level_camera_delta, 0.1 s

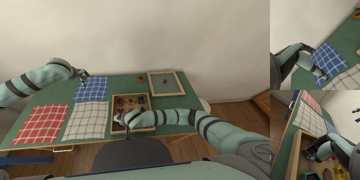R -89 589 176, 0 100 1, -88 0 47, 32, tips 12 16 104, 18 60 105, 4 60 105. L -291 425 373, 0 100 0, 9 0 -100, 81, tips 13 10 103, 18 -89 104, 3 -90 105. Base. Head -5 50. Camera 1422, 1 81 59, 100 -1 0

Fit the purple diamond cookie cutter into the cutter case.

R500500500500500500502t500499500i500501500m500501500 L500500500 B500500500
